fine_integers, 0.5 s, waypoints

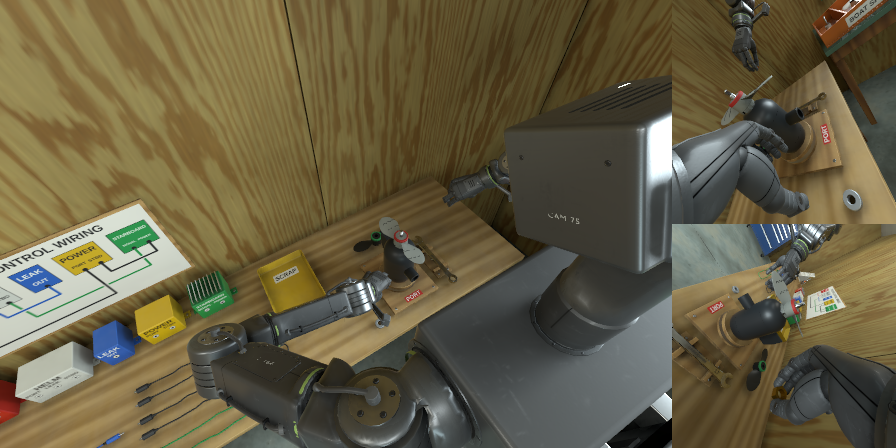R 496 -324 227, 44 0 -90, 16 98 8, 11, tips 11 27 104, 20 51 104, 5 51 105, -8 36 47, -19 35 43. L 380 17 155, 9 -4 -100, -47 88 -8, 55, tips 13 -6 104, 18 -73 105, 3 -73 105, -11 -73 103, -23 -74 92. Base. Camera 32 244 976, 60 -23 -77, -47 -88 -10
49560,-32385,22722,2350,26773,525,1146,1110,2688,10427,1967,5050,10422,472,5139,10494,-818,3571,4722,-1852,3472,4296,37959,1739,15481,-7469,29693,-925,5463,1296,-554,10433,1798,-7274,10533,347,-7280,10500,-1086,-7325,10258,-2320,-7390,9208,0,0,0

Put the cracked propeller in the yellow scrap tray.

49542,-32391,22730,2353,26772,544,0,1128,3614,10145,1900,4718,10304,465,4564,10239,-828,3594,4783,-1832,3473,4291,41948,-1420,28299,-3603,27678,-469,5447,1311,-521,10432,1795,-7288,10578,350,-7342,10493,-1083,-7344,10258,-2350,-7508,9216,1,-9,2
